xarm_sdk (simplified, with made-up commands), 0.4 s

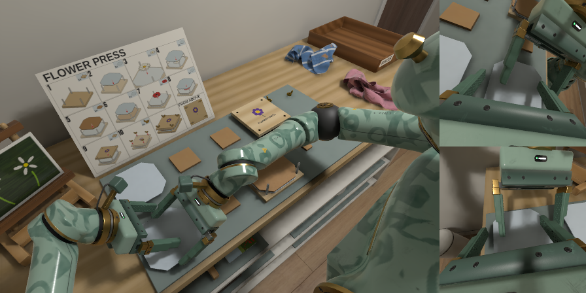R 448 256 53, 13 79 -60, 99 -5 15, 110. L 487 257 45, -12 -73 -68, -99 4 14, 110. Base. Camera 173 319 595, 55 -41 -73, -63 -78 -3
right.set_servo_cartesian([447.5, 256.5, 52.5, 166.0, -52.0, 98.1])
right.set_gripper_position(847)
left.set_servo_cartesian([487.2, 257.1, 45.4, 168.5, -46.2, -83.8])
left.set_gripper_position(850)
base.move(0.0, 0.0, 0.0)

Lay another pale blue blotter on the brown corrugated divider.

right.set_servo_cartesian([445.2, 255.9, 36.9, 166.7, -52.3, 97.5])
right.set_gripper_position(850)
left.set_servo_cartesian([487.3, 257.9, 34.8, 169.0, -46.5, -84.2])
base.move(0.1, 0.0, 0.0)
